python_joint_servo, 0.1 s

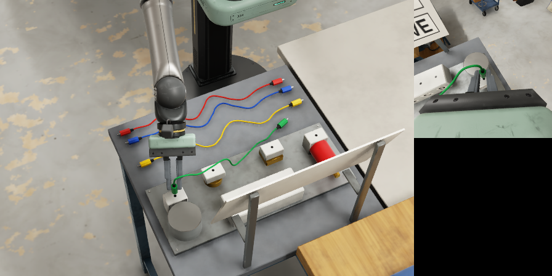R joints 64 63 57 63 120 -30 13, 713 -473 114, 69 -26 -68, -36 -93 0, 14. Torso joints 475. Camera 1526 -732 1566, -52 22 -83, 40 92 0
arm.servo_j([1.114, 1.108, 0.987, 1.094, 2.096, -0.522, 0.229])
arm.gripper.move(0.014)
torso.move(0.475)

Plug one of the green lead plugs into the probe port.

arm.servo_j([1.116, 1.108, 0.981, 1.103, 2.091, -0.512, 0.236])
arm.gripper.move(0.000)
